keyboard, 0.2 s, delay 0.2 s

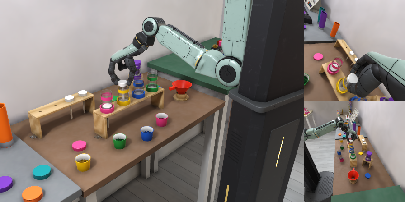R -110 527 1176, 0 100 0, -96 0 29, 30, tips 20 30 148, 31 79 150, 8 80 149, -13 52 67. Camera 733, 1 47 89, 100 -2 0

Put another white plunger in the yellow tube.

> x15 thumb -1 -5 1 index 0 3 0 middle 0 2 0
